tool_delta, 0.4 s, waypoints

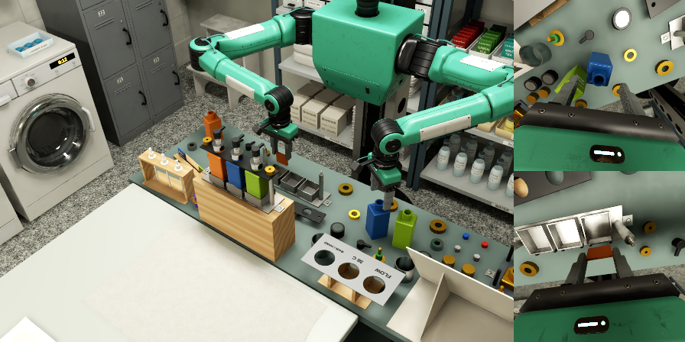R 8 1069 1335, 1 100 -1, -77 1 64, 45. L 276 1011 1047, 0 100 0, -25 0 97, 72. Base. Camera 1162, -5 65 76, 100 7 0

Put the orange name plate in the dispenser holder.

R500500507500500500495 L500500500
